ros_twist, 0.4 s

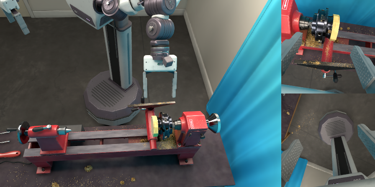R 445 8 432, 0 0 -100, 0 -100 0, 104. L 293 656 385, 46 46 -76, 65 -76 -6, 90. Camera 654 859 987, -44 -35 -83, -66 75 3

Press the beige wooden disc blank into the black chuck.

right_twist: {linear: {x: 0.001, y: 0.002, z: 0.000}, angular: {x: 0.00, y: 0.00, z: 0.00}}
right_gripper: {position: 0.104}
left_twist: {linear: {x: 0.002, y: 0.001, z: -0.001}, angular: {x: 0.00, y: 0.00, z: 0.00}}
left_gripper: {position: 0.090}
